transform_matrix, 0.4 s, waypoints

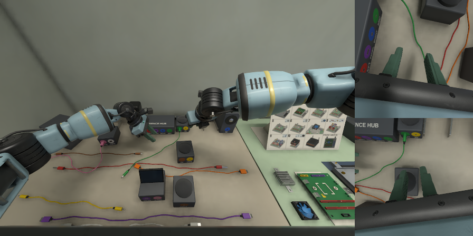R 524 -79 205, 46 14 -88, 30 -96 0, 24. L 539 129 105, 2 -52 -86, -100 -4 0, 42. Base. Head 0 40. Camera 116 0 589, 76 0 -64, 0 -100 0
right matrix: 0.839 0.296 0.456 0.524 0.260 -0.955 0.141 -0.079 0.477 0.000 -0.879 0.205; gripper: 0.024
left matrix: 0.033 -0.999 0.016 0.539 -0.855 -0.036 -0.518 0.129 0.518 0.004 -0.855 0.105; gripper: 0.042
base: 0.000 0.000 0.000
head: 0.001 0.701

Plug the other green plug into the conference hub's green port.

right matrix: 0.839 0.295 0.457 0.524 0.259 -0.955 0.143 -0.079 0.479 -0.002 -0.878 0.205
left matrix: -0.339 -0.915 -0.218 0.505 -0.776 0.403 -0.485 0.150 0.531 0.005 -0.847 0.100
